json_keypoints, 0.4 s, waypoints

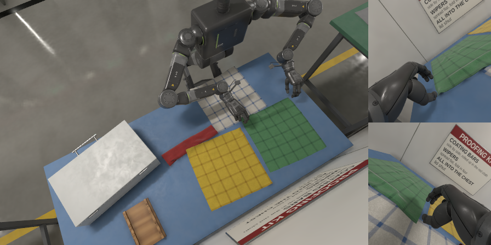R 469 -116 902, 48 12 -87, 87 9 49, 35, tips 15 21 124, 24 72 125, 6 72 125, -10 40 66, -21 39 59. L 476 222 901, 48 -12 -87, -87 9 -49, 36, tips 15 -22 124, 24 -72 125, 6 -72 125, -10 -40 66, -21 -39 60. Base. Camera 760 -576 2019, -36 13 -92, 48 88 -6
{"right": {"points": [412.3, -130.0, 1006.1, 445.4, -118.1, 888.1, 493.5, -113.1, 915.1], "thumb": [14.9, 21.5, 123.9], "index": [23.5, 71.7, 125.0], "middle": [6.4, 72.0, 125.2], "ring": [-10.1, 40.4, 66.1], "little": [-21.3, 38.9, 59.4]}, "left": {"points": [418.5, 236.2, 1005.6, 451.9, 224.6, 887.6, 500.1, 219.8, 914.9], "thumb": [14.6, -21.7, 124.2], "index": [23.6, -72.2, 125.3], "middle": [6.4, -72.4, 125.2], "ring": [-9.9, -39.8, 66.5], "little": [-21.0, -39.3, 59.7]}, "base": [0.0, 0.0, 0.000]}

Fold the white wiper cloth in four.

{"right": {"points": [403.7, -141.9, 1065.1, 428.4, -130.7, 944.4, 481.6, -125.2, 970.6], "thumb": [14.9, 19.3, 123.9], "index": [23.5, 73.8, 125.0], "middle": [6.4, 74.0, 125.2], "ring": [-10.1, 40.5, 66.3], "little": [-21.0, 38.9, 59.4]}, "left": {"points": [407.4, 247.9, 1064.9, 432.5, 237.2, 944.3, 485.8, 231.9, 970.7], "thumb": [14.6, -19.6, 124.2], "index": [23.6, -74.2, 125.3], "middle": [6.4, -74.5, 125.2], "little": [-21.7, -39.1, 59.0]}, "base": [0.1, 0.1, 0.000]}
